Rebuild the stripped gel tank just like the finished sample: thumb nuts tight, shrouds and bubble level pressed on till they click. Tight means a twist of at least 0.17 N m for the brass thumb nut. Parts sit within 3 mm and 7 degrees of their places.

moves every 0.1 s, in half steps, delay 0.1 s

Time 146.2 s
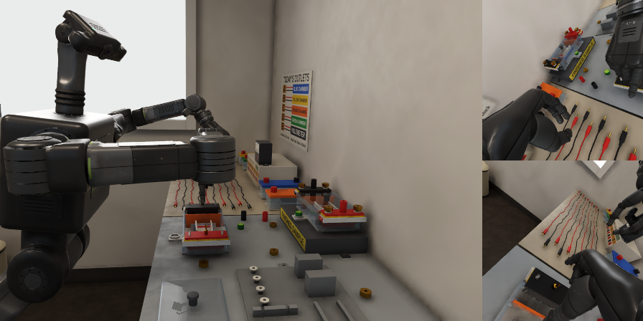C512 R472592532498600498487502599071t515488623i515606624m506544575r490540566l479539559e487542432 L481570583500600500408500539015t515468624i524438626m506438625r490460566l478461560e385539601

R536488426500514500500t500512501i500489501e515486427
R545492405502518499500t500511499i500488499e516486407
R548496396502518499500t500510494i500489491e511490397
R548498394500518500500t500511488i500487485e506496393
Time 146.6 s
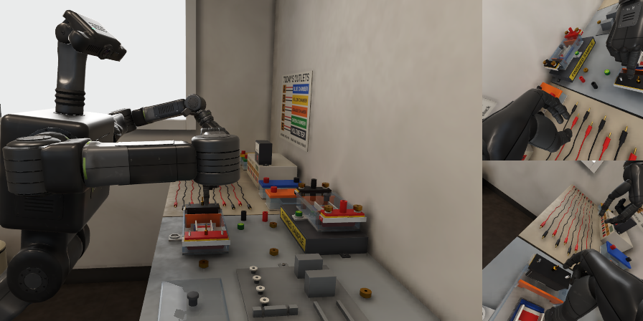C512 R478591521498600498494502600052t515501624i515593625m506544575r490540566l479539559e490540419 L481569583500600500408500539015t515468624i524438626m506438625r490460566l478461560e385539601

R550498393500520500500t501512484i501489484e498496395
R550498395500520500500t501510487i501490490
R550498395500520500500t501511492i501490496
R548500396500520500500t501510497i501494499
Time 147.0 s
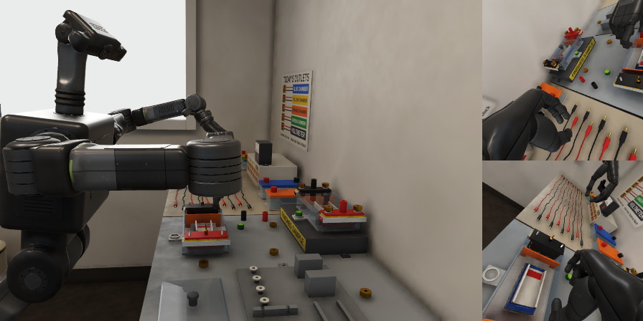C512 R487591500499600499508501600030t517515609i516577608m506544574r490540566l479539559e490540398 L481569583500600500408500539015t515468624i524438626m506438625r490460566l478461560e385539601

R550500393499520498500t500505499i501495500
R550498395499520498500i500497500e468496407
R550496395499520498500e463494411
R548496396500518500500i500499500e460498415
